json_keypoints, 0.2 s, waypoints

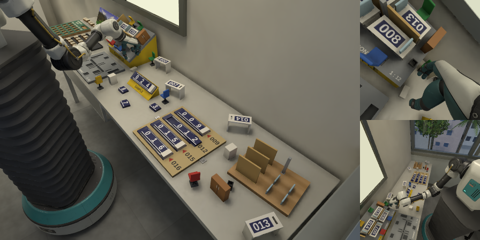R 504 -351 104, 0 0 -100, 84 -54 0, 62, tips 15 8 125, 24 85 126, 6 85 126, -10 40 66, -21 38 60. Base. Camera -682 -908 754, 72 17 -68, 21 -98 -1
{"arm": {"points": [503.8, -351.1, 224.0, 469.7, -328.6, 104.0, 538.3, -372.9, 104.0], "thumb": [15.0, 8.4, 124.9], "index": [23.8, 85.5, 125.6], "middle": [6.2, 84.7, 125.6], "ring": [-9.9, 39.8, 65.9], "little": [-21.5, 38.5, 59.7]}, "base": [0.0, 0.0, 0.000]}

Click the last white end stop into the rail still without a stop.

{"arm": {"points": [503.8, -350.7, 222.5, 471.9, -329.6, 102.5, 536.2, -371.0, 102.5], "thumb": [15.0, 10.4, 124.9], "index": [23.8, 81.0, 125.8], "middle": [6.2, 80.7, 125.6], "ring": [-10.1, 40.1, 66.6], "little": [-21.8, 38.6, 59.4]}, "base": [0.1, 0.0, 0.000]}
